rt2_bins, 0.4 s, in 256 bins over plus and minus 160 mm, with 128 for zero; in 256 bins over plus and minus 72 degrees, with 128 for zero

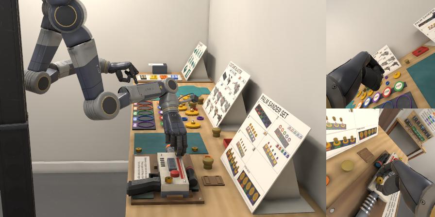R 446 -218 63, 0 0 -100, -4 -100 0, 18, tips 13 30 124, 24 63 125, 5 63 125, -10 42 56, -22 41 51. L 411 275 219, 62 -16 -76, -74 20 -64, 0, tips 21 -44 80, 17 -48 125, 6 -44 74, -10 -40 66, -22 -39 59. Base. Camera -35 -1524 614, 30 92 -27, 95 -30 1

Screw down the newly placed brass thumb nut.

0 127 128 128 128 127 204 174 129 124 128 128 133 128 129 133 128 128 127 131 129 127 131 127 128 128 128 128 128 255 128 128 128 128 128 128 128 128 128 128 128 128 128 128 128 128 128 128
